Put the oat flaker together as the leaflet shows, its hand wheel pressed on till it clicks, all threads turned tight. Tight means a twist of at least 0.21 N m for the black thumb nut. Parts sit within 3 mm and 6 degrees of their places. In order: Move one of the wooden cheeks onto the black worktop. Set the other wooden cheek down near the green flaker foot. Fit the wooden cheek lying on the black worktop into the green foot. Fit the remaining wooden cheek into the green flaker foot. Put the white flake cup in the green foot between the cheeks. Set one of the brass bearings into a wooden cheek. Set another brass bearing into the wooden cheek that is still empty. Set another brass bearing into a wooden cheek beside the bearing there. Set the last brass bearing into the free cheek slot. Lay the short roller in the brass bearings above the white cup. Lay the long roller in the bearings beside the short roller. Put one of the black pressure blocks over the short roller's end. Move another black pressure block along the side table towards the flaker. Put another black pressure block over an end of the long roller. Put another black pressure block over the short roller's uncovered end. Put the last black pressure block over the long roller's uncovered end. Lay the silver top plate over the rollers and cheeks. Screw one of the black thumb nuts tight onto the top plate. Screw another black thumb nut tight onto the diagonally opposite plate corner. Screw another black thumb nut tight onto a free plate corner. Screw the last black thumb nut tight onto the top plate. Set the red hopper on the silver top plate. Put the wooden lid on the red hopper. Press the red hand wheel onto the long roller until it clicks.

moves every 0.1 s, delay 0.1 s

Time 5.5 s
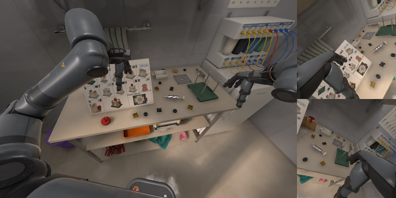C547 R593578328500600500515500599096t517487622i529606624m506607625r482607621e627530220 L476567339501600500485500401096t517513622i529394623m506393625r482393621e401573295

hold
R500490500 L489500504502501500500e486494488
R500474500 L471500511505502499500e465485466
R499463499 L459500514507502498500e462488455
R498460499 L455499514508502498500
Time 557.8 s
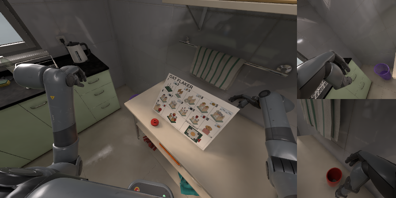C547 R648638364461591517537498593084t517497624i528596625m506597625r487540566e609597259 L416584355496594534511534407014t516469623i525438624m506438624r487460566e425619265

R475519509t500503500i500495500m500495500
R476526509500499500500i500495500
R485525506t500503500i500495500m500495500
R494516503t500503500i500495500m500495500
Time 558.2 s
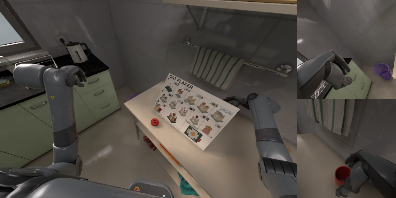C547 R640647368461591517536498593075t517500624i528591625m506592625r487540566e605601260 L416584355496594534511534407014t516469623i525438624m506438624r487460566e426619265

Ri500495500m500495500
Rt500502500i500495500m500495500
Rt500502500i500495500m500495500
Rt500502500i500495500m500495500
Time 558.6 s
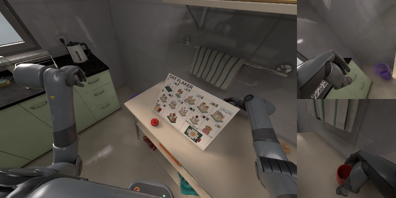C547 R639649368461590517536498593066t517503624i527584625m506586625r487540566e604601261 L416584355496594534511534407014t516469623i525438624m506438624r487460566e425619265

Rt500502500i500495500m500495500
Rt500502500i500495500m500495500
Rt500502500i500495500m500495500
Rt500502500i500495500m500495500
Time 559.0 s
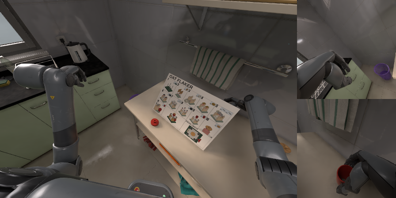C547 R640649368461590517536498593057t517505624i526578625m506580625r487540566e604601260 L416584355496594534511534407014t516469623i525438624m506438624r487460566e425619265

Rt500503500i500495500m500495500
Ri500498500m500495500
Rt500499500m500499500
Rt500504500i500498500m500498499
Rt500510499i500495499m500496498r500500497
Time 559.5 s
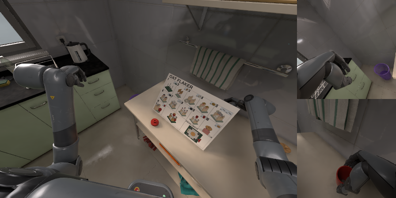C547 R640649368461591517536498593053t517506624i526575625m506576624r487540566e604601260 L416584355496594534511534407014t516469623i525438624m506438624r487460566e425619265

Rt500514499i500494499m500494498
Rr500500497
Rt501514500i499492499m500492499r500500497
R500494498r500500497
R500485496r500500497
R502478485500501500500t501515499r500500497
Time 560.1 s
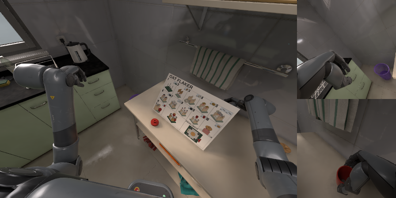C547 R640647367461591517536498593051t517506624i526574625m506575625r487540561e605601259 L416584355496594534511534407014t516469623i525438624m506438624r487460566e425619265

R504478467499503501500
R507480453498504502500r500501498
R508481449498504502500
R507481450498503502500
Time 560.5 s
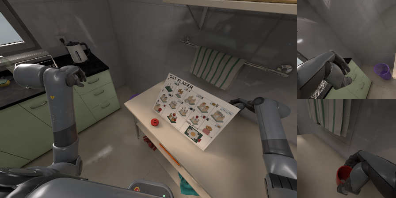C547 R642638352461590517541500591051t517507624i526574625m506575625r487541558e608606242 L416584355496594534511534407014t516469623i525438624m506438624r487460566e425619265

R507482450498503502500r500501499
R507482450497503502500
R507482450497503502500
R507481450498503502500
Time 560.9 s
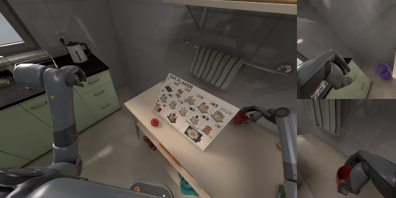C547 R645631331460590516545504589051t517507624i526574625m506575625r487542557e609608224 L416584355496594534511534407014t516469623i525438624m506438624r487460566e425619265

R507482450498503502500
R507482450498504502500
R507482450498504502500
R507482449497503502500
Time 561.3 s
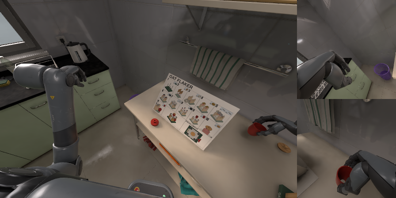C547 R648623309459590517551507586051t517507624i526574625m506575625r487542557e607607208 L416584355496594534511534407014t516469623i525438624m506438624r487460566e425619265

R507482450497503502500
R508482450498503502500
R508482450498503502500
R508481449498503502500
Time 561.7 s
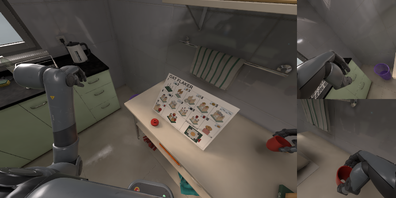C547 R651615288458590516555510583051t517507624i526574625m506575625r487542557e603605196 L416584355496594534511534407014t516469623i525438624m506438624r487460566e425619265

R507481449498504502500
R507482450497504502500
R507482450497503502500t502515500r500501499
R508482450498503502500
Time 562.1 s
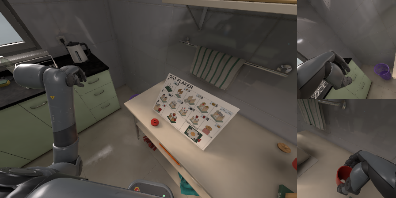C547 R654607267458589515559514579051t517507624i526574625m506575625r487542557e600602187 L416584355496594534511534407014t516469623i525438624m506438624r487460566e425619265

R508482449498503502500
R508483449498504502500e493482474
R507483450498504502500e492473466
R506491457498503501500e491475470
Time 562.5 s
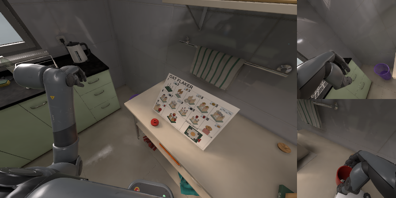C547 R657600245457589515563518575051t517507624i526574625m506575625r486543556e597595176 L416584355496594534511534407014t516469623i525438624m506438624r487460566e425619265

R505506467498503501500e489488482
R503518481498503501500
R501525492498503501500
R500524498498502501500
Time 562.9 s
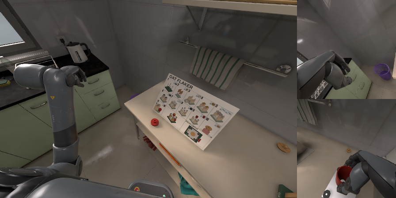C547 R659603233456589515566521572051t517507624i526574625m506575625r486543556e592594171 L416584355496594534511534407014t516469623i525438624m506438624r487460566e425619265

R500518500499502501500
R500511500
hold
hold
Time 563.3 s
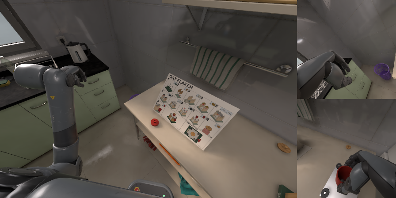C547 R659610233455588515568522570051t517507624i526574625m506575625r486543556e590595171 L416584355496594534511534407014t516469623i525438624m506438624r487460566e425619265

R500500501
hold
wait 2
R499506499500500499500
R499513499499499498500
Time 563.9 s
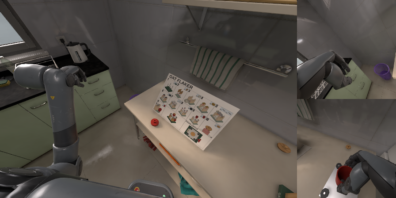C547 R659611233456588515568522570051t517507624i526574625m506575625r486543556e590596171 L416584355496594534511534407014t516469623i525438624m506438624r487460566e425619265

R499514499499499498500
R500511500
R502507502
R504504504t500515499m500493498
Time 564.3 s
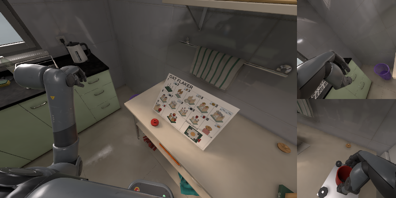C547 R660616233457589514567521571051t518506624i526574625m506574625r486543556e589597172 L416584355496594534511534407014t516469623i525438624m506438624r487460566e426619265

R505504505501500500500
R504503504502500498500
R500500500505501494500
R497500497509501491500t499517500i500496500m500496499
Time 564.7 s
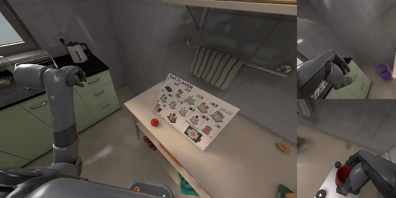C547 R661617234459590515568519571051t518504623i526572625m506572624r486543556e587598172 L416584355496594534511534407014t516469623i525438624m506438624r487460566e426619265

R495501495511500490500
R495502495510500490500
R496502495507500493500
R496502496504500497500
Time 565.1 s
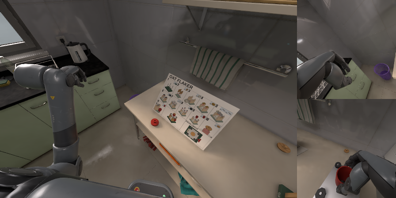C547 R659617232471592528570500572051t518505624i526573625m506573625r486543556e577603172 L417584355496594534511534407014t516469623i525438624m506438624r487460566e426619265

hold
Rt500516499i500494498m500493498
hold
hold
hold
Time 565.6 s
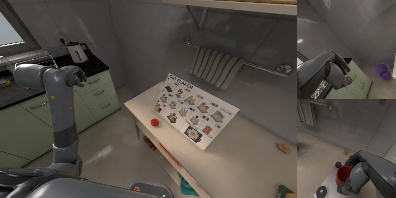C547 R658617231473591530569497572053t517505624i526575625m506575625r486543556e576604172 L416584355496594534511534407014t516469623i525438624m506438624r487460566e426619265

Rt500507500i500497500m500496499
Rt500500501i500500501m500499500
Rt500499500i500501500m500501500
Rt500499500i500501500m500502500
Rt500498500i500502500m500502500
Rt500498500i500503500m500503500
Rt500493500i501512500m500512500r500498504
R500500500t500496500i501513500m500512500r500497506
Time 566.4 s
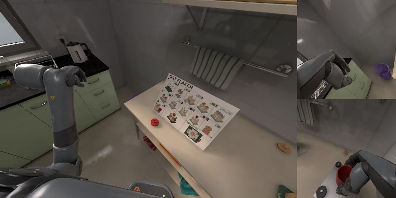C547 R658617231472591530569498572059t517503624i526578625m506578625r486543556e576604172 L416584355496594534511534407014t516469623i525438624m506438624r487460566e425619265

Rt500499500r500498507
Rt500504500r500499506
Rt500505500r500500504
Rr500500503
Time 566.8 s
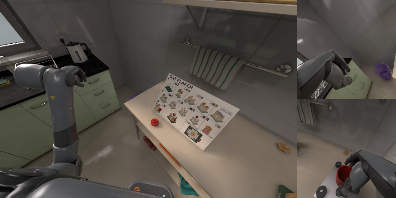C547 R658617231472591530569497572071t517501624i527589625m506589625r487540564e576604172 L416584355496594534511534407014t516469623i525438624m506438624r487460566e425619265

hold
hold
R500488500
R500468500
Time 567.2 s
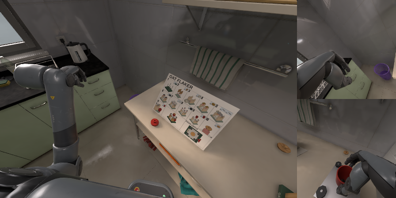C547 R658616231472591530569497572069t517504624i527589625m506589625r487540567e576603172 L416584355496594534511534407014t516469623i525438624m506438624r487460566e425619265

R500464500
R499480500
hold
hold
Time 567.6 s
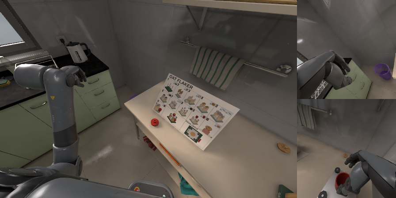C547 R658606231473591530569497572069t517504624i527589625m506589625r487540567e579600170 L416584355496594534511534407014t516469623i525438624m506438624r487460566e426619265

hold
hold
R500489500t500502500i500499500m500497500
R502480502t500507500i499493500m500492500
R510485513498502498500t500511500i499490500m500489500
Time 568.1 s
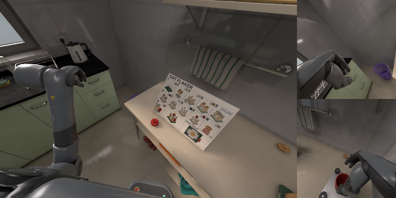C547 R658602231473591530569497572064t517506624i527587625m506586625r487540567e581599170 L416584355496594534511534407014t516469623i525438624m506438624r487460566e426619265

R518498525496504497500t500511500i499490500m500495500
R523512533495505497500t500503500i500496500m500495500
R525521536494506497500t500503500i500497500
R526525536494507496500t500500499m500498500
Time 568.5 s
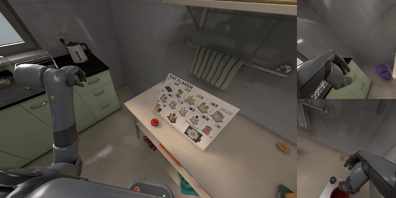C547 R667605244478594525574500567048t517514624i526579625m506578625r487540567e590598174 L416584355496594534511534407014t516469623i525438624m506438624r487460566e425619265

R525526535494507495500t500506499i500495499m500497499r500500499
R525526536494506495500t500501500i500499500m500499500r500500501
R525526536495506496500r500500501
R525526536495506496500m500501500
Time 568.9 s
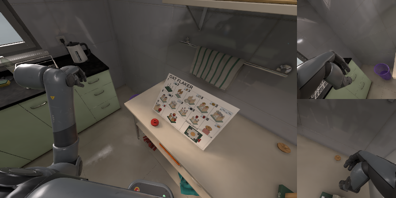C547 R678616259485597519580501560043t517517623i526576625m506576624r487540567e600599183 L416584355496594534511534407014t516469623i525438624m506438624r487460566e426619265

R525526536494506495500m500501500
R525526536494507495500r500500499
R525526536494507496500
R525526536494506496500
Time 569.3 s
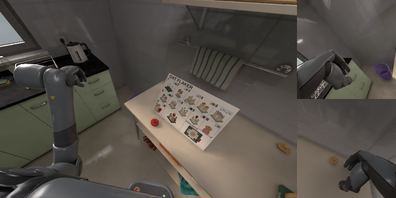C547 R689628274492599511586502552044t517516624i526577625m506577624r487540567e609600196 L416584355496594534511534407014t516469623i525438624m506438624r487460566e425619265

R526526536495506495500
R526526537495506495500
R524525535495506496500
R520520529495505496500
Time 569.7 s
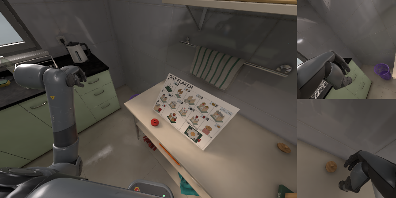C547 R700639289497600503590501544044t517516624i526577625m506577624r487540566e615599214 L416584355496594534511534407014t516469623i525438624m506438624r487460566e425619265

R514515521497504497500
R507508511499502498500
hold
hold
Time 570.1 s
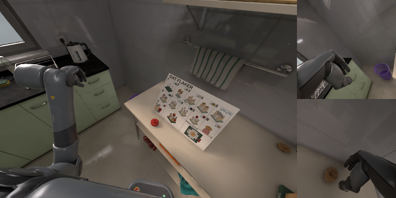C547 R704643295500600500591500541044t517516624i526577625m506577624r487540566e617599222 L416584355496594534511534407014t516469623i525438624m506438624r487460566e425619265

hold
hold
R498508511t500503500i500496500m500497500
R495516520499501500500t500505500i499494500m500495500
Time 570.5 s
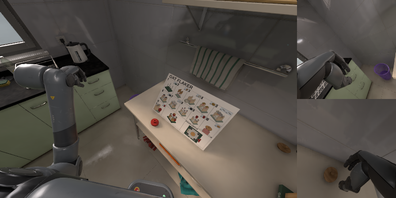C547 R704644296500600501591499541043t517517624i526576625m506577624r487540566e617599223 L416584355496594534511534407014t516469623i525438624m506438624r487460566e425619265

R495521520t500505500i499494500
R497522514t500505500i499493500m500495500
R498522506t500504500i499493500m500495500
R499520501t500504500i499493499m500495500
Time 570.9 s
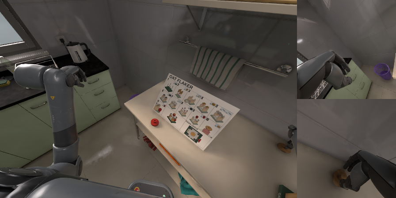C547 R702653302500600499592500540030t517522624i525567625m506570624r487540566e615601230 L416584355496594534511534407014t516469623i525438624m506438624r487460566e425619265

R500513499t500504500i499493499m500495500
Rt500505500i499494500m500495500
Rt500505500m500495500
Rt500505500i500495500m500495500
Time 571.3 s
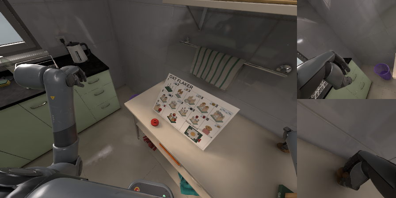C547 R703656303500600500592500540019t517527624i525560625m506564625r487540566e615602231 L417584355496594534511534407014t516469623i525438624m506438624r487460566e426619265

Rt500506500i499494500m500495500
Rt500506500i499494500m500495500
Rt500506500i500499500m500495500
Ri500500499m500495500
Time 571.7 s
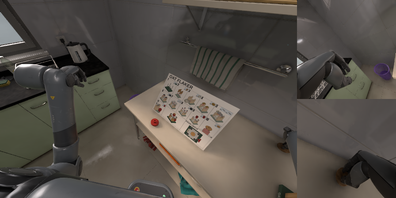C547 R703656303501600500592500540009t517531624i524556626m506558625r487540566e615602231 L416584355496594534511534407014t516469623i525438624m506438624r487460566e426619265

Rt501506498i500495498m500498499
Rt502516495i499489497m500494497r500500498
Rt503524491i499485495m500490494r500500497
Rt503527489i499484494m500488494r500500497
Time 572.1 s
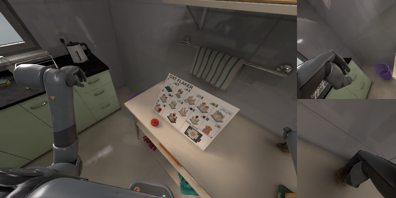C547 R703656303500600500592500540006t516533624i524554625m506557624r487540565e615602231 L416584355496594534511534407014t516469623i525438624m506438624r487460566e426619265

Rt503527489m500488494r500500497
R500500499r500500497
R500491497r500500497
R501479493500499501500
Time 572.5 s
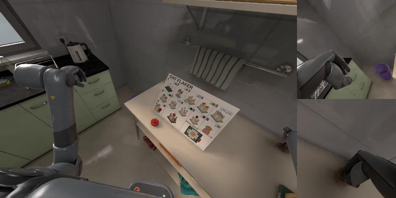C547 R702655302500600500592500540005t516534623i524553625m506557624r487540561e615602230 L416584355496594534511534407014t516469623i525438624m506438624r487460566e425619265

R501468481500496501500r500500497
R501463467500493500500
R500462459500492500500e505489455
R500462458500492500500t504526489m500487493r500501499
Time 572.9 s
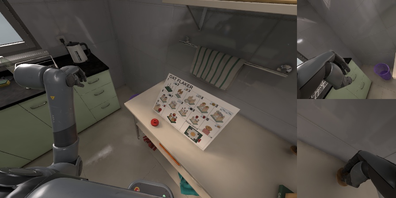C547 R703640290500600500588500548005t516534623i524553625m506557624r487540558e617598216 L416584355496594534511534407014t516469623i525438624m506438624r487460566e425619265

R496463459500492501500
R491464460500493501500
R483466460500493501500r500501499
R477470460500493500500
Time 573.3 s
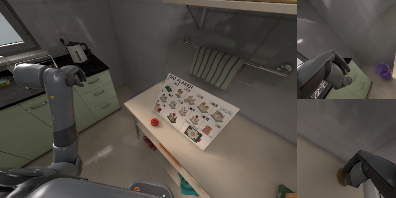C547 R699625273500600500582500557005t516534623i524553625m506557624r487541557e614594198 L416584355496594534511534407014t516469623i525438624m506438624r487460566e425619265

R471472461500494500500
R466475463500495501500
R464478465499495501500
R463479466499495501500
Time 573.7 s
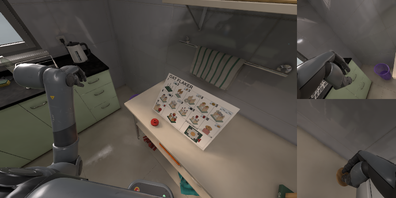C547 R686614257501600500577499563005t516534623i524553625m506557624r487542557e605594183 L416584355496594534511534407014t516469623i525438624m506438624r487460566e425619265

R462478466500496501500
R461478466500496501500
R461479465500495501500
R462480465500495501500
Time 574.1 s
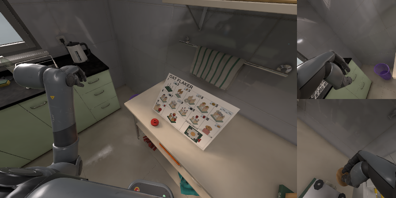C547 R669605242501600500573499569005t516534623i524553625m506557624r487542557e591594171 L416584355496594534511534407014t516469623i525438624m506438624r487460566e425619265

R465484468500496501500
R469490473500496502500e470510495
R481501483e480514503
R493509494t505526490r500501500e489510504
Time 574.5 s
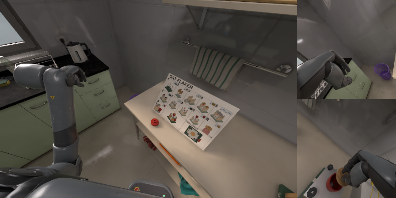C547 R657601231501600500569499572005t516534623i524553625m506557624r487542557e579597167 L417584355496594534511534407014t516469623i525438624m506438624r487460566e426619265

R500509500
hold
hold
hold
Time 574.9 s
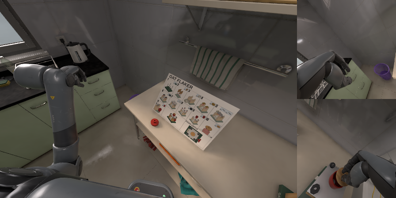C547 R657603231500600500569500572005t516534623i524553625m506557624r486543557e577598167 L416584355496594534511534407014t516469623i525438624m506438624r487460566e425619265

hold
hold
R498505499501500500500
R497509498503500499500
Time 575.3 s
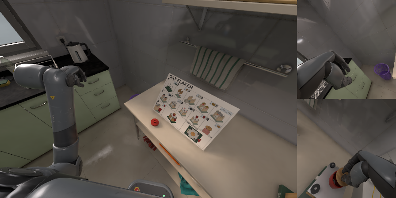C547 R656604231500600500569500572005t516534623i524553625m506557624r486543557e576598167 L416584355496594534511534407014t516469623i525438624m506438624r487460566e425619265

R497507499
hold
hold
hold
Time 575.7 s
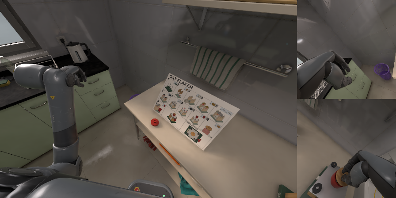C547 R656606230501600503569498572005t516534623i524553625m506557624r486543557e574600168 L416584355496594534511534407014t516469623i525438624m506438624r487460566e426619265

hold
hold
R500500499
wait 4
R500501500
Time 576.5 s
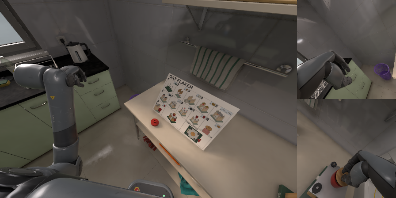C547 R656606230501600503569498572005t516534623i524553625m506557624r486543557e574600168 L416584355496594534511534407014t516469623i525438624m506438624r487460566e425619265

R500503500
R500504500
R500504500
R500505500
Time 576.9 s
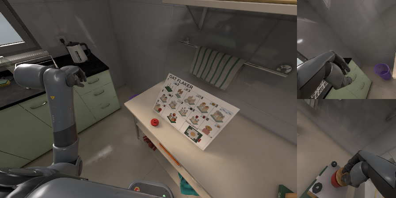C547 R656607230501600503569498572005t516534623i524553625m506557624r486543557e573600168 L416584355496594534511534407014t516469623i525438624m506438624r487460566e425619265

R500505500
R500504500
R500504500
R500503500
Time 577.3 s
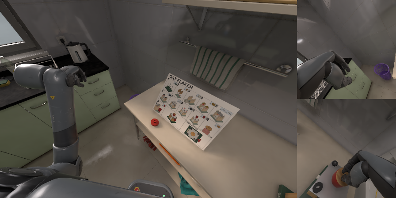C547 R656609230501600503569498572005t516534623i524553625m506557624r486543557e572601168 L416584355496594534511534407014t516469623i525438624m506438624r487460566e425619265

hold
R500500500
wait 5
Rt502513496i499493498m500493497
Rt500501500i500499500m500499500
Rt500499500i500501500m500501500
Rt500499500i500502500m500502500
Rt500499499i500502499m500502499
